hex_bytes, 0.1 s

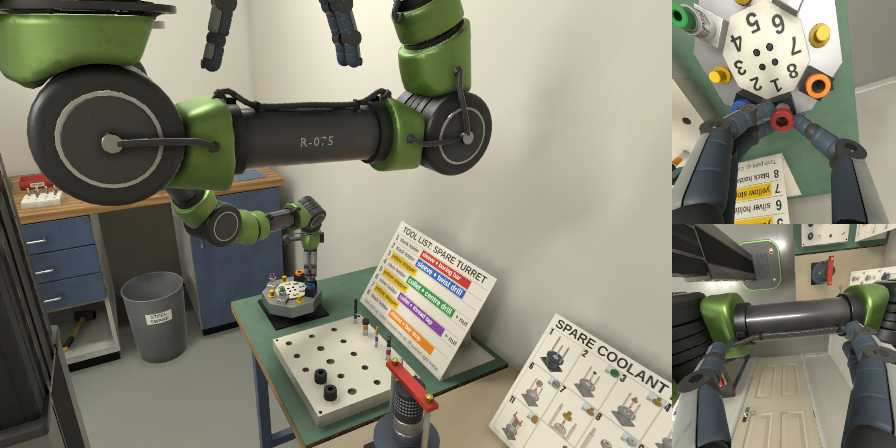R -52 23 497, 0 100 0, 90 0 44, 126, tips 0 -75 146, 12 74 147, -12 74 147. L -81 717 1294, -1 100 -5, -3 5 100, 17, tips 0 17 145, 12 -18 146, -12 -17 147. Base. Camera 1639, 0 39 92, 100 0 0

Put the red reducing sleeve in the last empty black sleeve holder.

8008008008008008000008008008008008008008008008007FB80382B800800800FA8800800800800800800800800800800800800
